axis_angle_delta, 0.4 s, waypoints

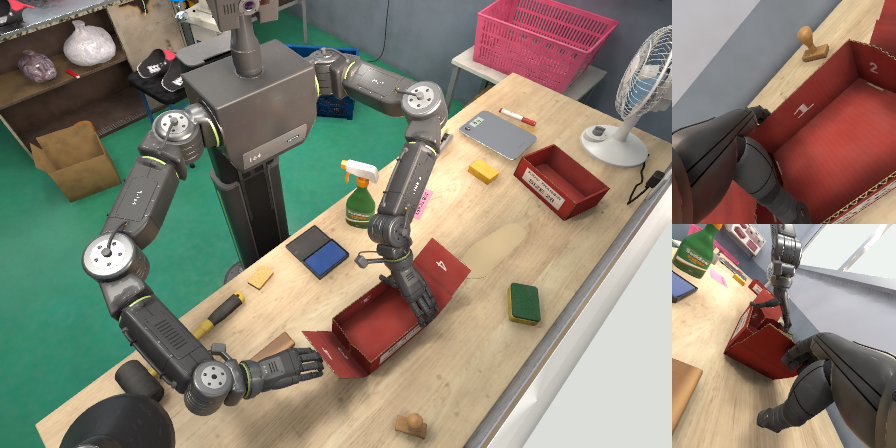R 584 -269 98, 10 38 -92, 25 88 39, 62, tips 13 2 104, 17 77 105, 4 76 106, -11 77 102, -23 77 91. L 600 9 63, -6 0 -100, -100 3 6, 81, tips 13 32 88, 18 -111 89, 3 -111 91, -10 -111 88, -26 -106 69. Base. Camera 838 -388 919, -47 39 -79, 63 77 0

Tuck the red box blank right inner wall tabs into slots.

right position: 0.7 7.7 2.0; rotation: 0.43 -0.08 0.90 11.9; thumb: 0.0 0.0 0.0; index: 0.0 0.0 0.0; middle: 0.0 0.0 0.0; ring: 0.0 0.0 0.0; little: 0.0 0.1 -0.1
left position: 0.1 0.0 -0.6; rotation: 0.06 -0.99 -0.14 1.0; thumb: -0.1 -0.5 0.4; index: 0.0 0.6 0.4; middle: 0.0 0.0 0.0; ring: 0.0 0.0 0.0; little: 0.0 0.0 0.0
